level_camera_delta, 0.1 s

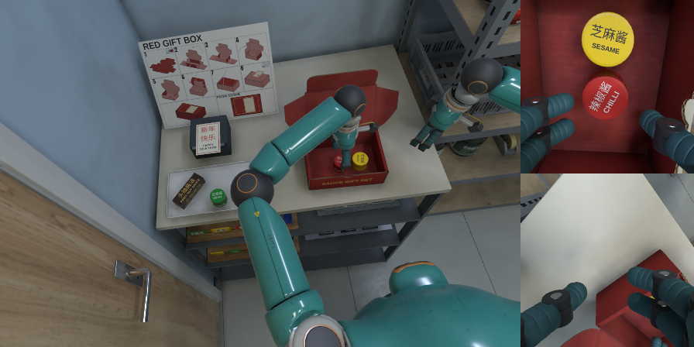R 335 784 509, -18 98 6, -56 -5 -83, 32, tips 0 -25 145, 12 24 147, -12 24 147. L 131 851 507, 1 100 0, 5 0 -100, 52, tips 0 35 145, 12 -34 146, -12 -34 146. Base. Camera 929, -10 87 47, 99 12 0

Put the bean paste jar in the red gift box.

R500500500500500500501t500500500i500500500m500500500 L463473495500500500506t500504500i500497500m500497500 B500500500
